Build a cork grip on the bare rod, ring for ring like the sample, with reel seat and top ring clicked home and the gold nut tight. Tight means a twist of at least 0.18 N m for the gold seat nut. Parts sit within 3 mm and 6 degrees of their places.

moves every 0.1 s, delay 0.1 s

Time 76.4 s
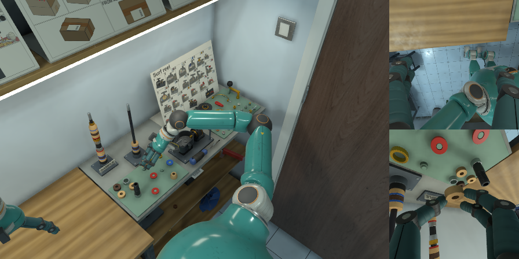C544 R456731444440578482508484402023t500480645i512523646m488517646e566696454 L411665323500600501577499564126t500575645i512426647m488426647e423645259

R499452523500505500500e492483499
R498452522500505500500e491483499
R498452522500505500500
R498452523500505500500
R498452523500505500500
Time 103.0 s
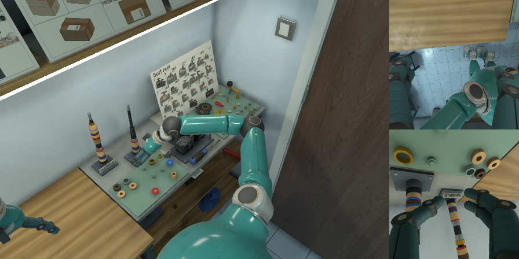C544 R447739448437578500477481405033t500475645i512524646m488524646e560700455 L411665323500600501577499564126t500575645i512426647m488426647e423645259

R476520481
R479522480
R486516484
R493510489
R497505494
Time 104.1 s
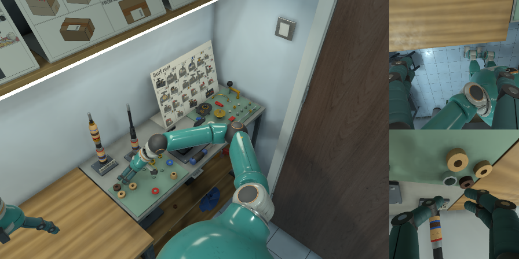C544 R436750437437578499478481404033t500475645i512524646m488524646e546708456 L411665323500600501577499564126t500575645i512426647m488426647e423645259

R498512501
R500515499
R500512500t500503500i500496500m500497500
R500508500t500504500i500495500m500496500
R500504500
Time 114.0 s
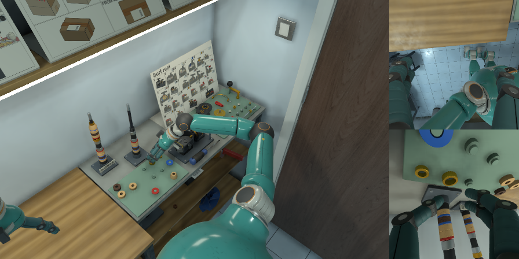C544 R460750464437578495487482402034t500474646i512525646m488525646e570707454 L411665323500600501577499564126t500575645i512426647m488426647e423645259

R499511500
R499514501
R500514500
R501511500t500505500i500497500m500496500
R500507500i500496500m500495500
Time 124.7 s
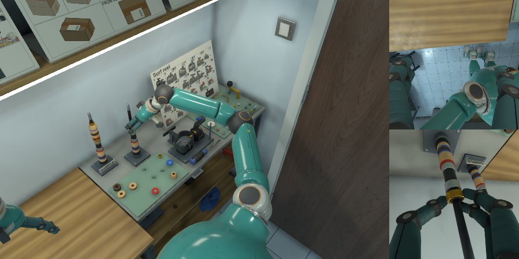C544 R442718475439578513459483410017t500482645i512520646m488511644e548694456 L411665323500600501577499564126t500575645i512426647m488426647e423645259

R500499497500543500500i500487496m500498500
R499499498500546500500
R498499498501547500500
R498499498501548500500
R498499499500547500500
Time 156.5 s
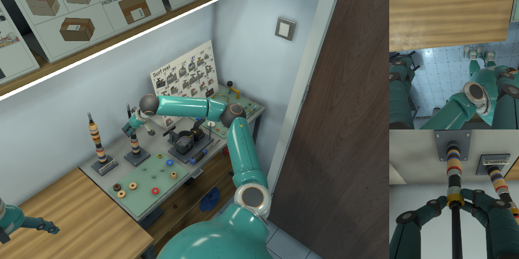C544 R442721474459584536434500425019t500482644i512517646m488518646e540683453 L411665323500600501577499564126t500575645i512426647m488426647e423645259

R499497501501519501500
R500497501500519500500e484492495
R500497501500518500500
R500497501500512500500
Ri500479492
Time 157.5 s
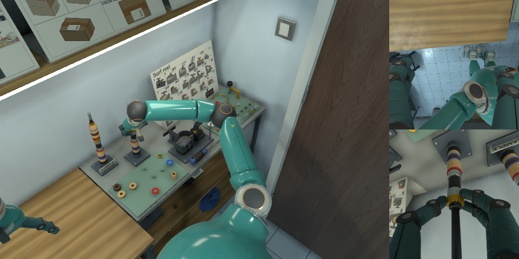C544 R442721473474584548413501451019t500482645i512516646m488518646e531681451 L411665323500600501577499564126t500575645i512426647m488426647e423646259

hold
R500500500500500500500
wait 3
Rt500526487i500481493
R500499501500502500500t500513495i500491497m500488496
R500497502500503501500t500499500i500500501m500500501
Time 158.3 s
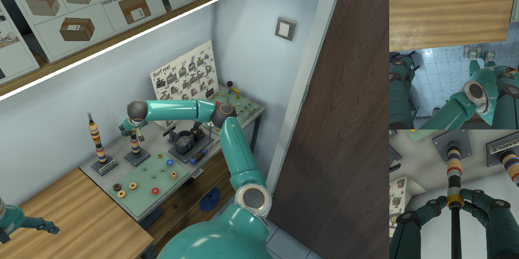C544 R442721473474584547413501450019t500482645i512516646m488518646e532681451 L411665323500600501577499564126t500575645i512426647m488426647e423646259

R500497503500504501500t500499500i500501500m500502500
R501497503t500498500i500503500m500503500
Rt500497499i500503499m500503499
Rt500494500i500504499m500506500
Rt500495500i500504499m500505500
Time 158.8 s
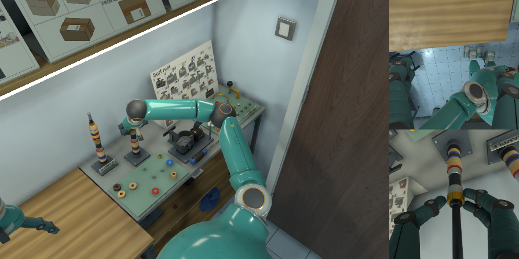C544 R442720474475584548411500453028t500478645i512523647m488522646e531681451 L411665323500600501577499564126t500575645i512426647m488426647e423646259

R500500500i500504500
hold
Ri500501501
Rt500499501
Ri500499500
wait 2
R502500497
R504499492
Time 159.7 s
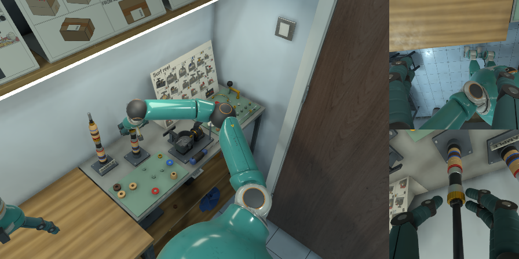C544 R442720474475584548411500454037t500473646i512526647m488526647e531681451 L411665323500600501577499564126t500575645i512426647m488426647e423646259

R508498484
R512498475
R514502472500497501500
R513507475499494501500
R511511479498490501500
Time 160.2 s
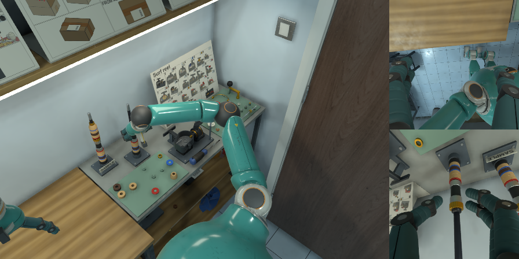C544 R447720464473583548412500452037t500473646i512526647m488526647e536680452 L411665323500600501577499564126t500575645i512426647m488426647e423646259

R510514481498485501500
R509515482498483502500e526505503
R509515483498483503500
R510515483498482502500
R510514483498482502500
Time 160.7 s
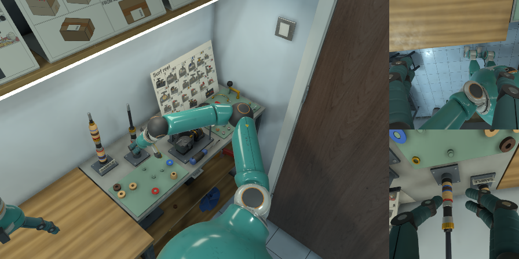C544 R453727453459584537428495431037t500473646i512526647m488526647e548683454 L411665323500600501577499564126t500575645i512426647m488426647e423646259

R509514483498483502500
R509515483498483502500
R509515483498482503500
R510515483498482503500
R510515483498483502500
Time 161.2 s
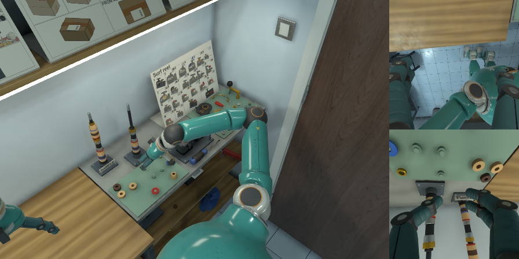C544 R458735443446582518456490411037t500473646i512526647m488526647e562688454 L411665323500600501577499564126t500575645i512426647m488426647e423646259

R509515483498483502500
R508515483498483502500
R509515483498482502500e515503497
R509515483498482502500e513502497
R509515484498483502500
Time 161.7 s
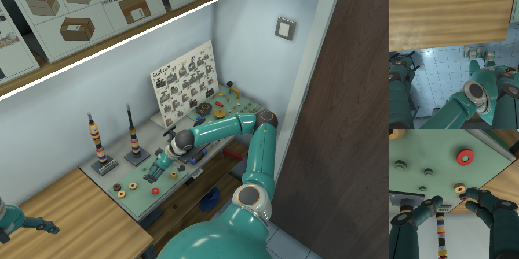C544 R463744433440580496488486402037t500473646i512526647m488526647e571691452 L411665323500600501577499564126t500575645i512426647m488426647e423645259

R508514485498485502500
R506510489499488502500
R503506493499493501500
R501502497
R500500500500499500500
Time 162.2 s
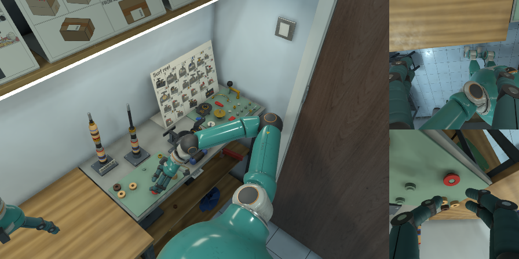C544 R467750426440578480512484402037t500473646i512526647m488526647e575693452 L411665323500600501577499564126t500575645i512426647m488426647e423645259

R500500500
hold
R500503500
R500506500
R499509500
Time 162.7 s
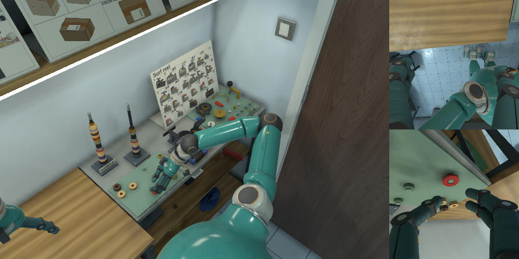C544 R467750426441578479513484402037t500473646i512526647m488526647e575693452 L411665323500600501577499564126t500575645i512426647m488426647e423645259

R499513499
R499514499
R500513500t500502500i500499500m500499500
R500509500t500506500i500495500m500495500
R500505500
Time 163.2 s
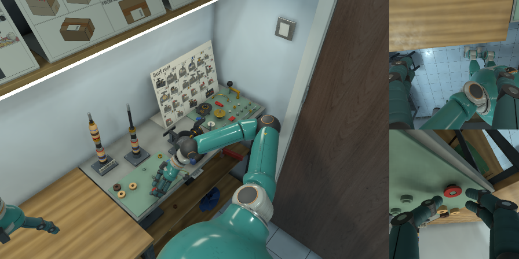C544 R467757426441578479513483402036t500473646i512526647m488526647e573696452 L411665323500600501577499564126t500575645i512426647m488426647e423645259

Rt500505500i500495500m500495500
Rt500502500i500499500m500498500
Rt500506498i500496499m500497499
R500501500t500508497i500494498m500496498
Rt500505498i500496499m500498499
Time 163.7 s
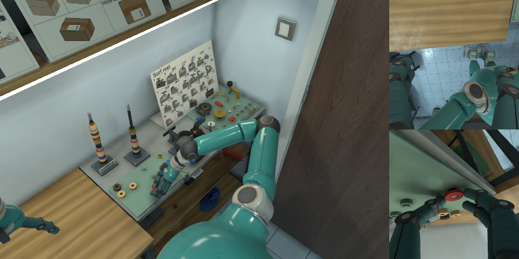C544 R467758426441578479513484402026t500478646i512522647m488521647e573697453 L411665323500600501577499564126t500575645i512426647m488426647e423645259

Rt500505499i500495499m500498500
R501499500t500504499
R501494500
R500487500500501500500
R499476502500502500500
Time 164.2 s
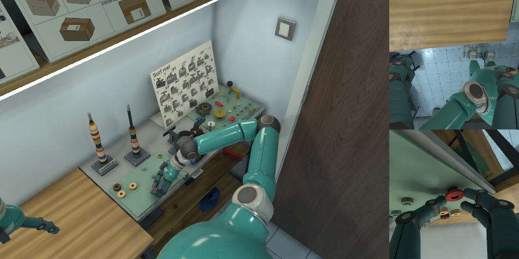C544 R467756426441578479513483402024t500480645i512522647m488518646e574696452 L411665323500600501577499564126t500575645i512426647m488426647e423645259

R497467507500502500500
R495460517500503500500e501483497
R493456525500504500500e500482497
R493454528500504500500
R493453528500504500500i500494498
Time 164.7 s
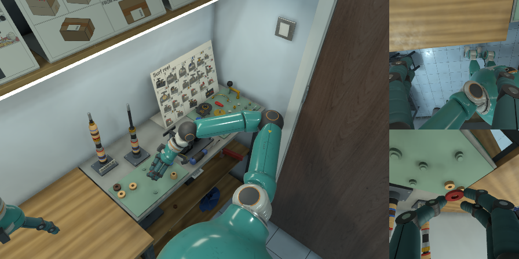C544 R464736434440578483507484402023t500480645i512522647m488518646e574689451 L411666323500600501577499564126t500575645i512426647m488426647e423646260

R492453529500504500500
R492454529500504500500
R492454529500504500500
R492454530500504500500e485486501
R492454529500504500500t500505499i500494499m500499500
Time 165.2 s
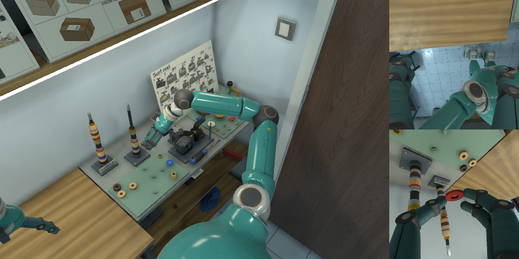C544 R460710450439578487500483401023t500480645i512522647m488518646e569684451 L411665323500600501577499564126t500575645i512426647m488426647e423646260

R492454529500504500500
R492457529501504500500
R491457528501504500500t500506498i500492497m500499499
R487466525500503500500i500491497m500498499
R481476522500502500500t500507497i500490497m500497499
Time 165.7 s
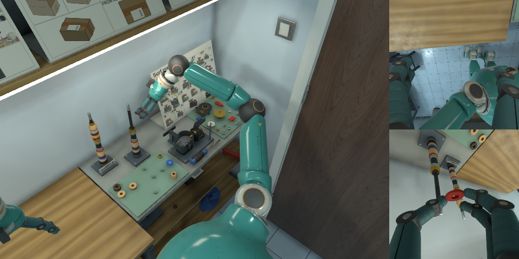C544 R455686466438578491493483402022t500480645i512522647m488516645e556676452 L411665323500600501577499564126t500575645i512426647m488426647e423646259

R475487519t500509497i500490497e466490496
R473495516i500489497m500497499e467492495
R478499511t500509497
R486502507t500509497i500488496
R493501503501501501500t500507498i500489497
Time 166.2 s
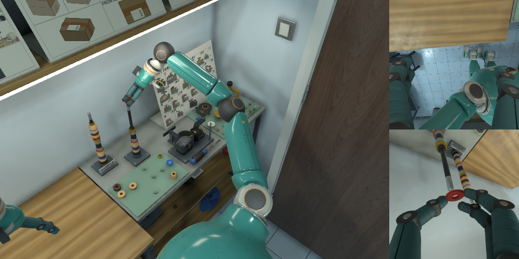C544 R442681474438578492492483402020t500481645i512523647m488513644e538672449 L411665323500600501577499564126t500575645i512426647m488426647e423646259

R498500501t500504499i500491498m500503501
Rt500503499i500492498m500504501
hold
R500501500m500502501
R499504501497500499500i500493498
R499506502495500498500
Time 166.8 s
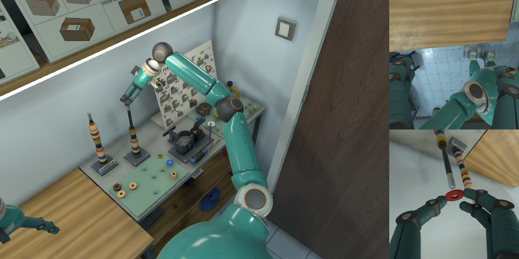C544 R441681475438578493491484402022t500480645i512522647m488516645e536672449 L411665323500600501577499564126t500575645i512426647m488426647e423646259

R499507501
R500507501
R500508501
R500509500
R500512500
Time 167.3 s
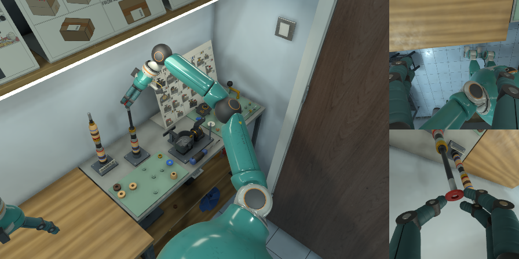C544 R441685475439578489491480403023t500480645i512522647m488517646e535674450 L411665323500600501577499564126t500575645i512426647m488426647e423646259

R500517501
R500525501
R501530500
R500533500i500492498e512513505
R500533501e511511504
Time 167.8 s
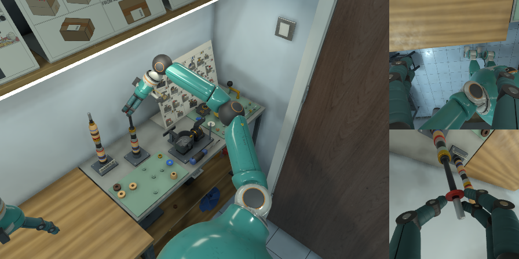C544 R441696475439579489491480403022t500480645i512523647m488517646e539680452 L411665323500600501577499564126t500575645i512426647m488426647e423646259

R500533501
R501531500
R501524500t500505499i500491498m500499500
R500516500t500502500i500494499m500499500
R500509501t500501500i500498500m500501500
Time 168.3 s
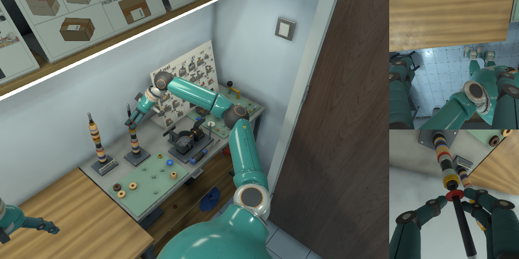C544 R441713475439578489491480403022t500480645i512523647m488517646e544687454 L411665323500600501577499564126t500575645i512426647m488426647e423646259

R500504501t500499500i500501500
Rt500498500i500502500m500503500
R500501500t500496499i500503499m500504500
Rt500494499i500504499m500506500
Rt500495500m500507501
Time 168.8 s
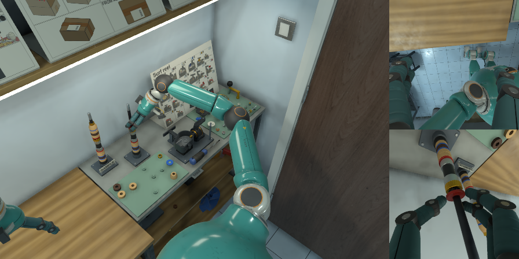C544 R441715475439578489491480403027t500478646i512525647m488518646e544688455 L411665323500600501577499564126t500575645i512426647m488426647e423646259

Ri500501500
Ri500499500
R505499500t500499500i500498500m500502500
R511499501
R519499502
